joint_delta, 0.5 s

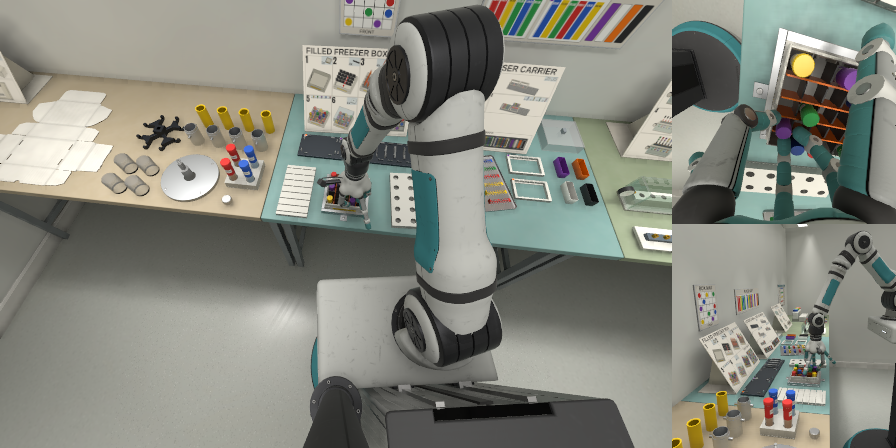R joints -14 35 120 -1 24 64, 495 106 61, 1 0 -100, 64 -76 1, 24, tips 0 -20 147, 109 -35 133, 11 16 147, -12 16 147, -109 -35 133. Torso joints 779. Base. Camera 5 185 855, 45 -2 -89, -5 -100 0

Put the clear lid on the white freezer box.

R500458509501533499499t500501499i505499496m500500500r500499499l496499496 B500500500
